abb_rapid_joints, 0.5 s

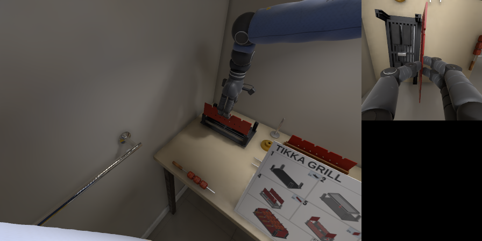R joints 112 5 -111 93 -69 24 7, 729 144 164, -6 1 -100, -99 16 6, 0, tips 0 -10 176, 15 9 178, -15 9 177. Torso joints 701. Base. Camera 129 39 661, 62 36 -69, 50 -87 0
MoveAbsJ [111.9,5.1,-111.4,92.6,-69.4,24.1,6.5], vmax, fine, tool0;
g_MoveTo 0.0;
Set_thumb [0.0,-10.1,175.8];
Set_index [15.2,9.4,177.8];
Set_middle [-15.2,9.5,177.3];
Set_torso [700.7];
Set_base [0.0,0.0,0.0];

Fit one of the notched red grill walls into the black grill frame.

MoveAbsJ [111.2,4.8,-111.8,90.9,-69.4,24.7,5.9], vmax, fine, tool0;
Set_thumb [0.0,8.6,165.8];
Set_index [15.2,-5.9,170.4];
Set_middle [-15.2,-4.9,170.9];
